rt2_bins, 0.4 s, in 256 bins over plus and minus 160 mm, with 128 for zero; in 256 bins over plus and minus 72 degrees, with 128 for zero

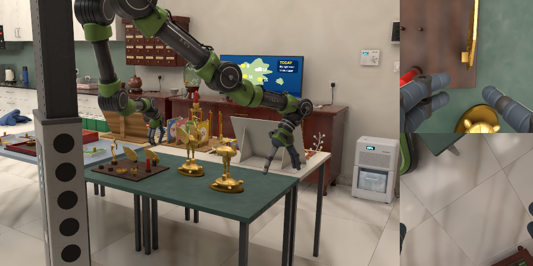R 629 -259 939, 0 0 -100, 100 0 0, 126, tips 0 -75 146, 12 74 147, -12 74 147. L 477 596 876, 5 14 -99, 90 43 11, 34, tips 0 26 146, 12 -25 146, -12 -25 147. Base. Camera -312 -1371 1377, 46 86 -21, 88 -47 1

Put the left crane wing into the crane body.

0 128 128 128 128 128 128 0 128 128 128 128 128 128 128 128 128 127 150 106 127 143 134 186 128 128 128 128 128 128 128 128 128 128 128 128
